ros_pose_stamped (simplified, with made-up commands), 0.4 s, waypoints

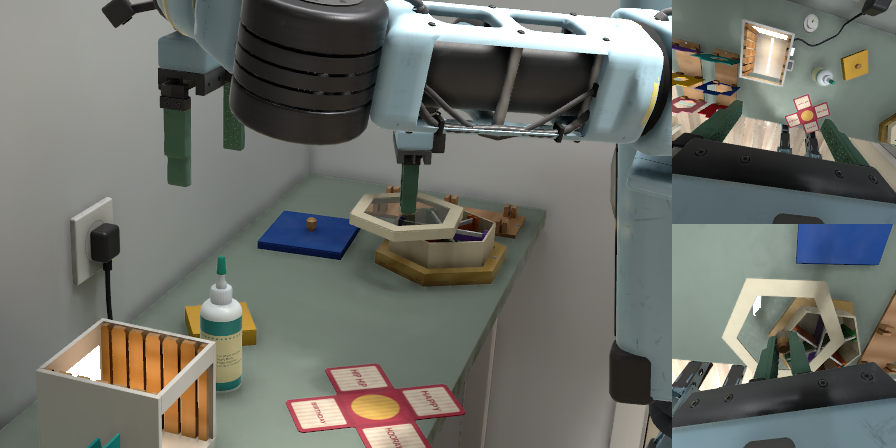R 389 -302 113, -1 0 -100, 33 -94 -1, 16. L 455 213 324, 0 0 -100, 0 -100 0, 110. Base. Camera 12 1142 661, 30 -88 -37, -94 -33 4
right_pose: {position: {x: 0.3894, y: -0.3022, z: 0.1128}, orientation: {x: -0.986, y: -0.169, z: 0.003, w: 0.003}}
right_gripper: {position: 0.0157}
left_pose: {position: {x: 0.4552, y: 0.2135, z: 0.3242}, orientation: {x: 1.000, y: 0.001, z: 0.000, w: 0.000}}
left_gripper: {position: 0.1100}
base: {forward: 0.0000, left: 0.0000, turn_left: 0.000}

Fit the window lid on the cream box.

right_pose: {position: {x: 0.3648, y: -0.3509, z: 0.1053}, orientation: {x: -0.991, y: -0.133, z: 0.005, w: 0.000}}
right_gripper: {position: 0.0000}
left_pose: {position: {x: 0.4553, y: 0.2134, z: 0.3241}, orientation: {x: 1.000, y: 0.001, z: 0.000, w: 0.000}}
base: {forward: 0.0000, left: 0.0001, turn_left: 0.000}
